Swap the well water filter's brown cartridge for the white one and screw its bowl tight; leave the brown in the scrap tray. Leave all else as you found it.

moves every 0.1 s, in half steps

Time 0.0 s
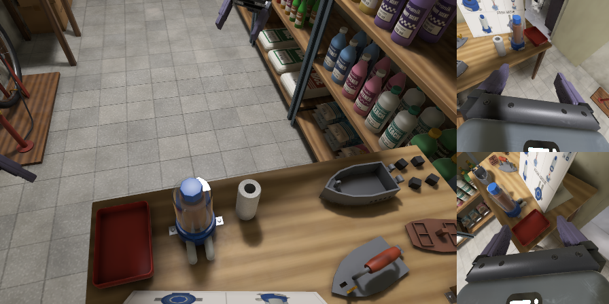C553 R413611300575564481468510406094e329532372 L507599421460554426413501549094e574497472

hold
B503503500
B510509500
B519518500
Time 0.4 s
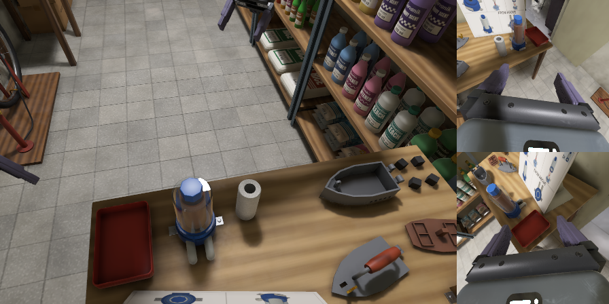C553 R416611298574564481468510406094e331532371 L510599419460554426413501549094e576497471

B528527500
B536534501
B541538501
B543541501
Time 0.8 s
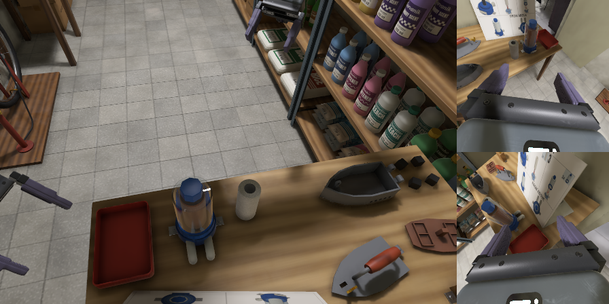C553 R435610285575564481468510406094e348532359 L529599406460554426413501548094e593497459

B543542500
B542540500
B539536500
B533531501
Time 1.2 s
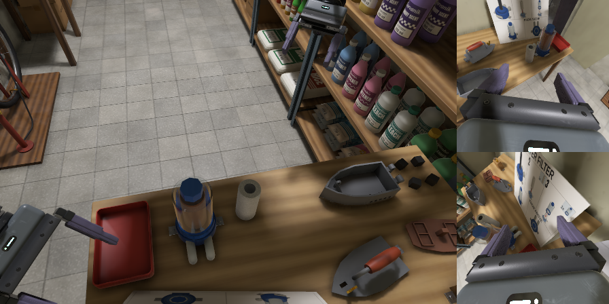C553 R456610271575564481468510406094e369532345 L550599392460554426413501549094e615497445

B525524501
B515515500
B506506500
hold
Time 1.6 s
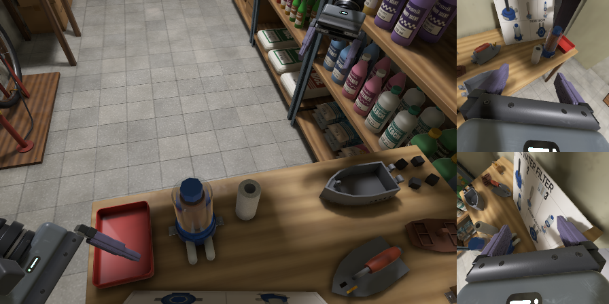C553 R464610267575564482468510406094e379532339 L557599388460554426413501548094e624497439

hold
hold
hold
R500504510500502500500 L493502493502502498472
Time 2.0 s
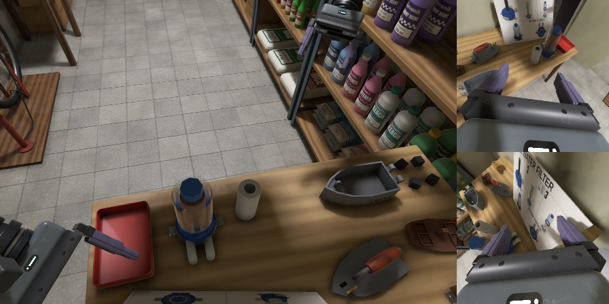C553 R463610267575564481468510406094e378532339 L556599388460555426413501549094e624497440

R499508523498504500500 L482506483505502495500
R495516546498506500500 L465510466511504492500
R493524565498510498500 L450514453516508487500
R492530581496512499500 L437516443519510484500
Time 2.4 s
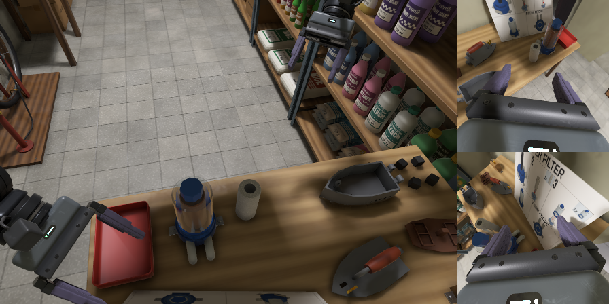C553 R462615279573563476462508408094e372534347 L547602380462564433415504553078e623501438

R492532591496512499500 L430518439521512483500
R493532593496514499500 L429518435523514481500
R493534593494514499500 L429518433523512481500
R493534595494514499500 L429518435523512481500
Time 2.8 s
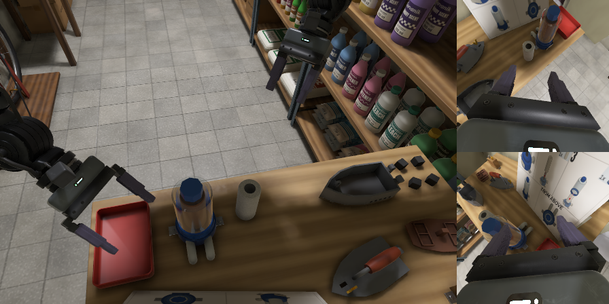C553 R460622300571562466453505412094e364535362 L531606365466579449421505561066e620514430

R491534594496514499500 L430518437523512481500
R494532589496514499500 L432518436523512481500e457572382
R495530587496512499500 L434518438521512481500e447556352
R493530587496512499500 L439516439521512481500e429540331
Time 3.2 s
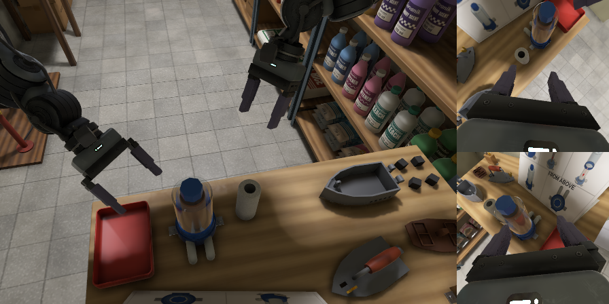C553 R459628317568561458445503416094e361537374 L518609352473589463427506568066e611530405

R492532589496512499500 L439518439523512481500e405536336
R493530583496512499500 L436518438522510479500e383534357
R493526577496512499500 L432518438524510479500e370518365
R496520558496508501500 L430518437525512481500e363500377
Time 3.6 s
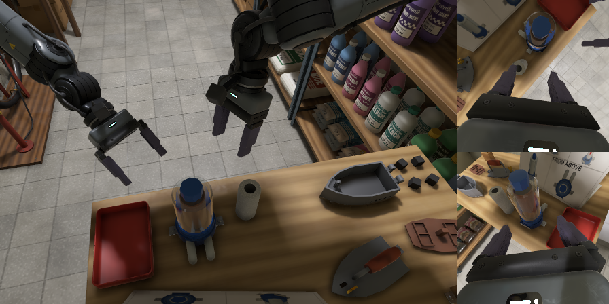C553 R457635338563559449437501422094e362540387 L501613336485597481435505576066e587536372

R497514535498506500500 L432518436525512481500e363478387
R499506516 L437518443523512481500e369456400
L445520450519510482500e378448421
L460524463514506487500e404460448
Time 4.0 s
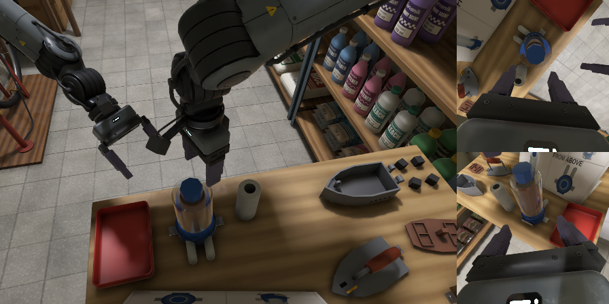C553 R457636341562558448436500423094e363542390 L488617324498600497441501581066e559529350

L474526475509504494500e436480474
L489522488504502497500
L497514496
L500510500
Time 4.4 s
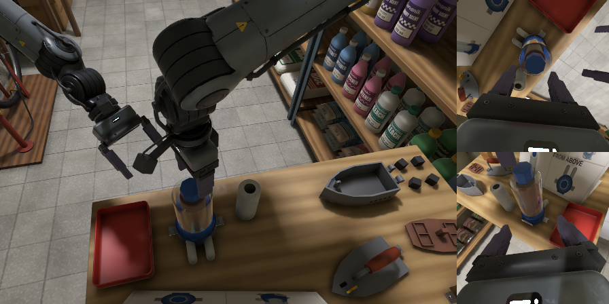C553 R457637341562558448436500423094e362542390 L486622321500600500442500582066e549526347

hold
hold
hold
L498506500
L496512499
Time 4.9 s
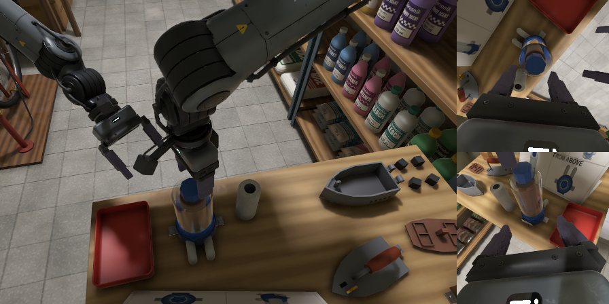C553 R457636341562558448436500423094e362542390 L486623321500600500442500582066e549527347

L491522498
L489532498
L490536500
L494532499
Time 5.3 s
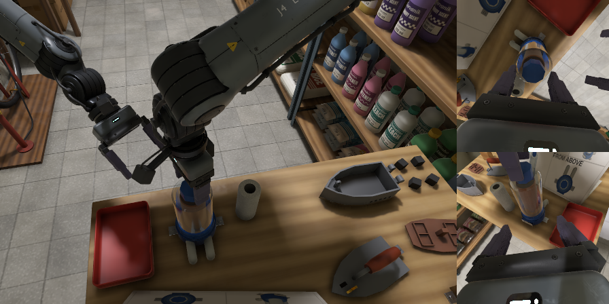C553 R457637341562558448436500423094e362542390 L484629321500600500442500582066e545529349

L498522498
L500514500
hold
hold
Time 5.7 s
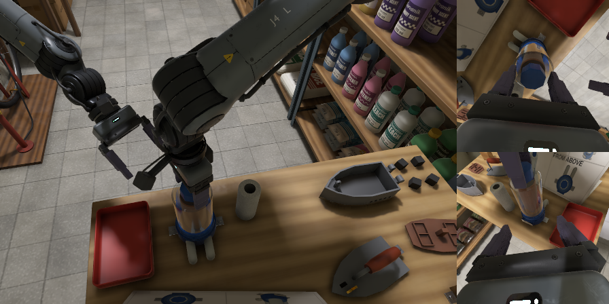C553 R457636341562558448436500423094e362542390 L484632321500600500442500582066e543530349

hold
hold
L500500500500500500460
L500500500500500500460
L500500500500500500460
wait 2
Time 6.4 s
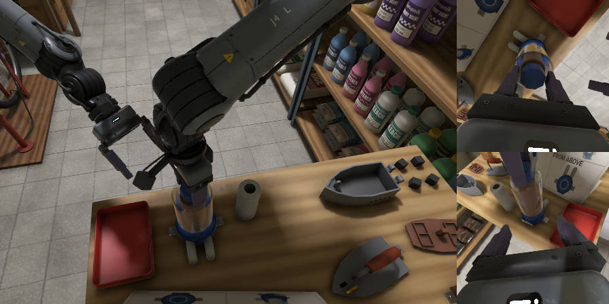C553 R457636341562558448436500423094e362542390 L484632321500600500442500582048e543530349

L500500500500502500460
L500500500500500500490
L500500500500500500490
L500500500500484500490
L500500500500456500500
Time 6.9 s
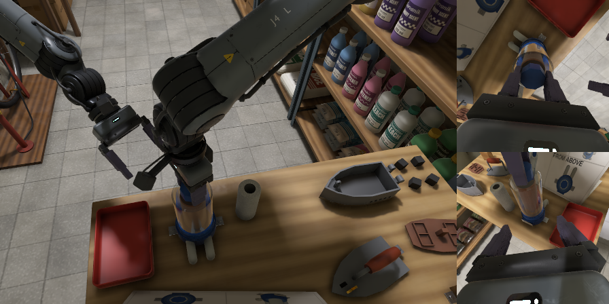C553 R457636341562558448436500423094e362542390 L484632321500600500441500581046e543531350

L500500500500424500500
L498500500500402500500
L498500500500392500500
L498500500500392500500
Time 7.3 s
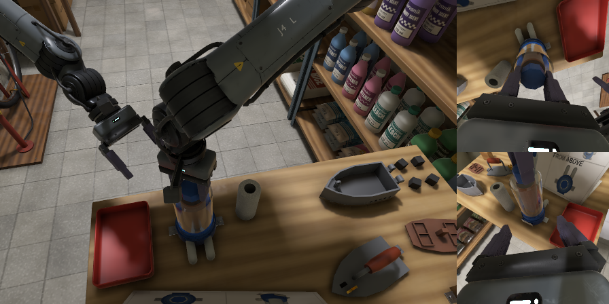C553 R457636341562558448436500423094e362542390 L484632320500600500403500523046e544536354

L498500500500392500500
L498500500500392500500
L498500500500392500500
L498500500500392500500
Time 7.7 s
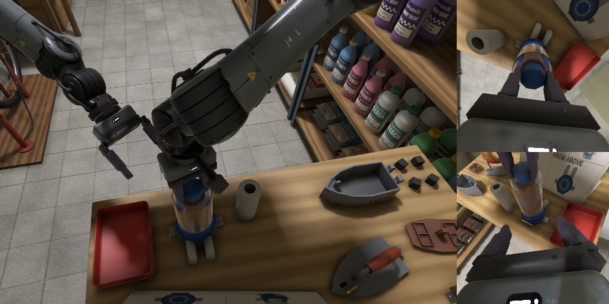C553 R457636341562558448436500423094e362542390 L484632321500600500412500452046e544542359

L498500500500392500500
L498500498500392502500
L496500499500392502500
L496500499500392502500
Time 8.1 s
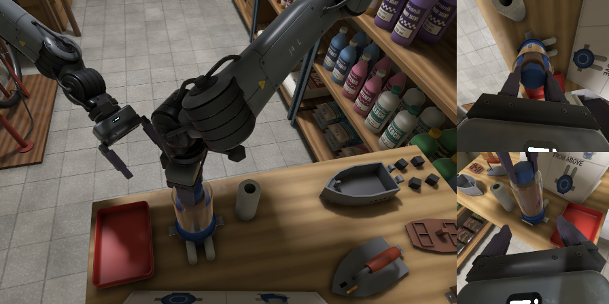C553 R457637341562558448436500423094e362542390 L484632321501600500477500403046e542548366

L496500499500392502500
L496500499500392502500e485530546
L498500498498392500500
L498500498498392500500
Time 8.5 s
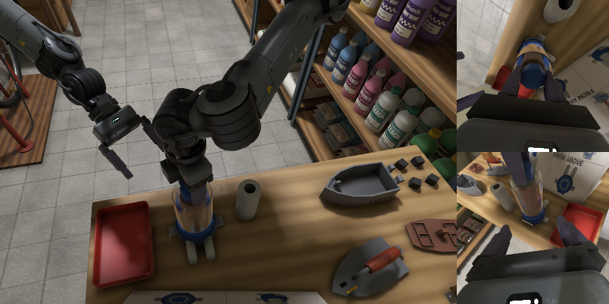C553 R457637341562558448436500423094e363542390 L484632321500600500565500424046e538554375

L498500498498392500500
L497500496498392500500
L497500496498392500500
L497500496498390500500
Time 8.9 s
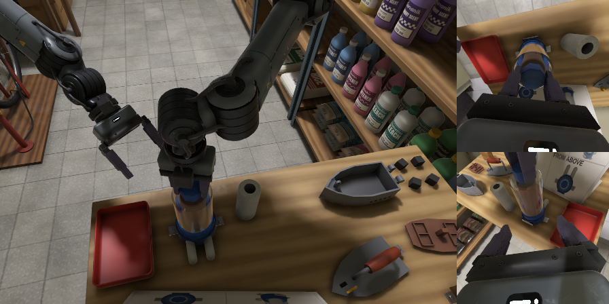C553 R457637341562558448436500423094e363542390 L484632321500600500600500497046e535559386

L497500496500392500500
L499500496500392500500
L500500498500392500500
L500500498500392500500
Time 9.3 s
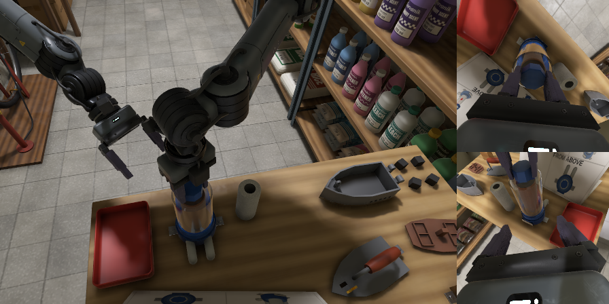C553 R457637341562558448436500423094e363542390 L484632321500600500576500565046e532562394

L500500498500392500500
L500500498500392500500
L500500498500392500500
L500500498500394502500
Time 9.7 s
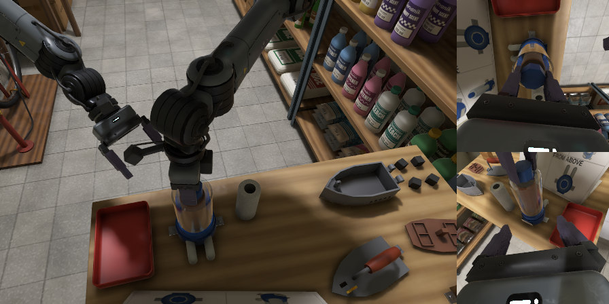C553 R457637341562558448436500423094e363542390 L483632321501600500503500600046e530563397

L500500498500402502500e493500504
L500500500500416500500
L500500500500442500500
L500500500500474500500
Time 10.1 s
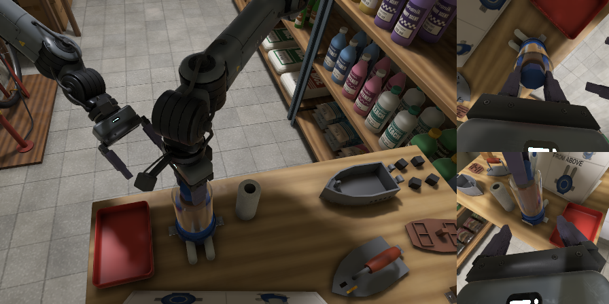C553 R457636341562558448436500423094e362542390 L483632321500600500435500576046e528563398

Le506500499
hold
hold
hold
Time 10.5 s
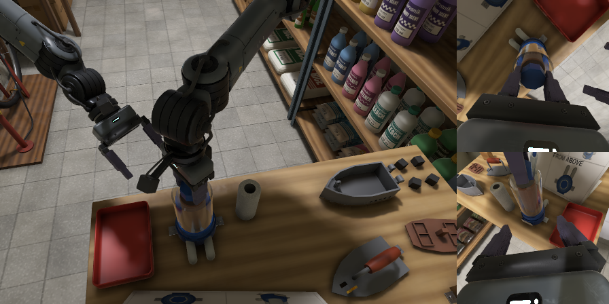C553 R457636341562558448436500423094e363542390 L483632321500600500433500574046e529563398

L500500500500502500514
hold
hold
hold
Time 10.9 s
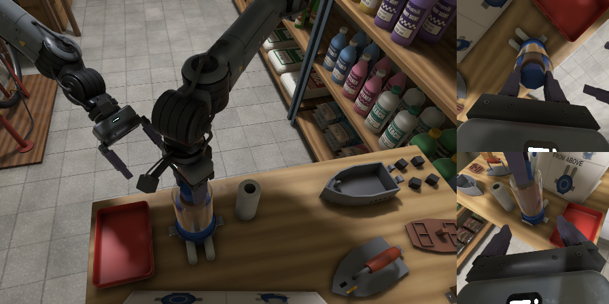C553 R457636341562558448436500423094e363542390 L483632321500600500433500575052e529563398

hold
hold
L500500500500512500500
L500500498500536500500
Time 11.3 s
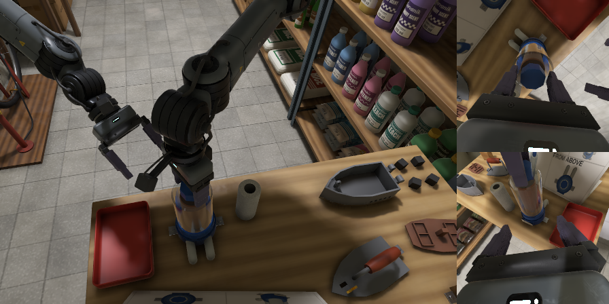C553 R457636341562558448436500423094e363542390 L483632321500600500439500579060e529563398

L500500498500564500500
L500500498500588500500
L500502500500604500500
L500502500500608500500
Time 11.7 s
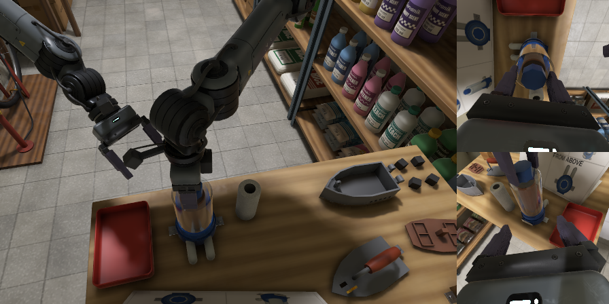C553 R457636341562558448436500423094e363542390 L483632320500600500505500600060e531562396

L500500500500606500500
L500498500502606500500
L500500500502608500500
L500500500500608502500
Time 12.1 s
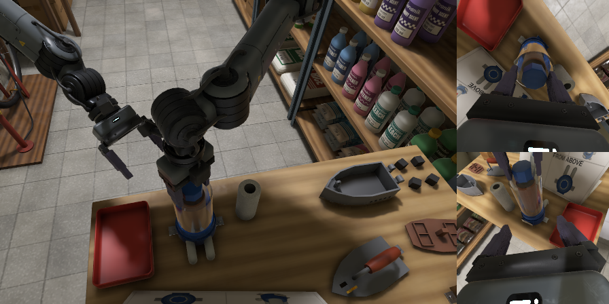C553 R457636341562558448436500423094e363542390 L483632320500600499577500563060e533561392

L500500500500608502500
L500500500502606500500e510484459
L500500500502606500500
L500500498500608500500
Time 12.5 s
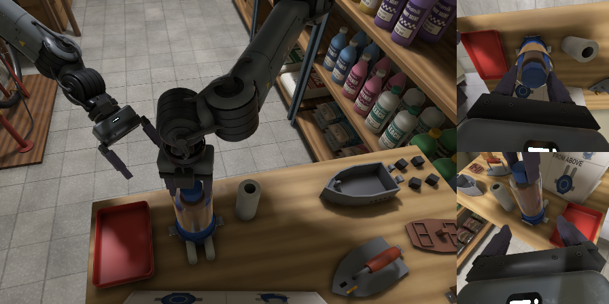C553 R457636341562558448436500423094e363541390 L483632320500600500599500485060e535558384

L500500500500608500500
L500500500502606500500
L500500500502606500500
L500500500500608500500
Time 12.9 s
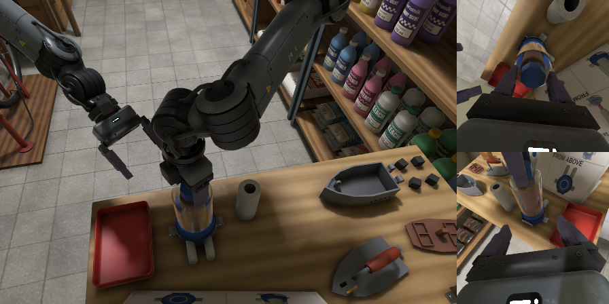C553 R457636341562558448436500423094e363542390 L483632320500600500555500417060e539553374

L500500500500608500500
L500500500502606500500
L500500500502606500500
L500500500500608500500e514466458
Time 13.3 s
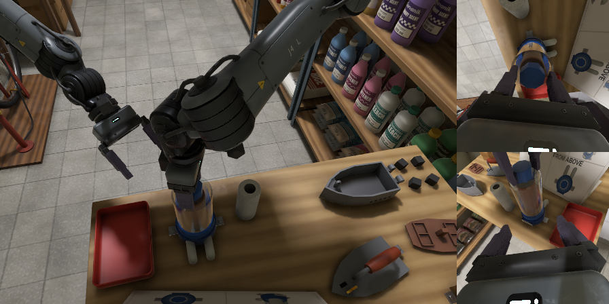C553 R457636341562558448436500423094e363542390 L483632320500600500486500401060e542547365

L502500500500608500500
L502498500500608500500
L498498500500608500500
L498500500500608500500
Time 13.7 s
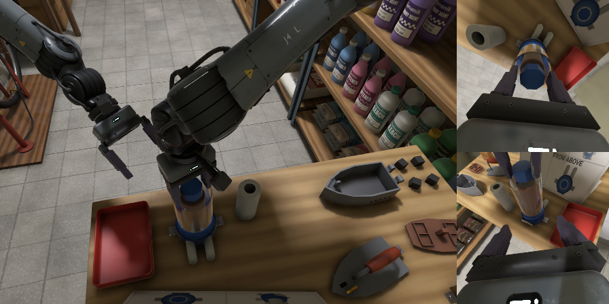C553 R457636341562558448436500423094e362542390 L483632320500600499412500453060e544540357

L498500500502608500500
L500498500502606500500
L500498498500606502500
L500500500500608502500
